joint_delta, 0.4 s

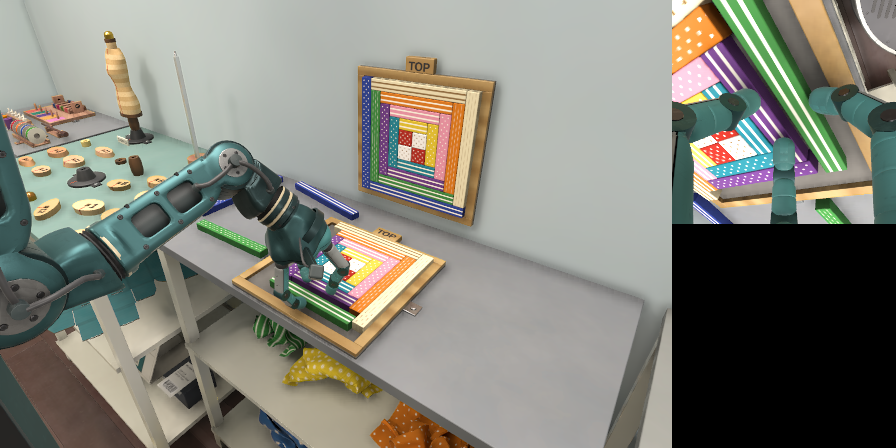R joints -29 -15 116 -37 -72 -113, 367 88 35, 18 10 -98, -84 53 -11, 42, tips 0 -29 152, 26 15 153, -25 15 152. Torso joints 738. Base. Camera 216 -421 472, 31 80 -52, 93 -38 -3

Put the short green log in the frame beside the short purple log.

R501523479501499498499t500500500i500500500m499500500 B500500500
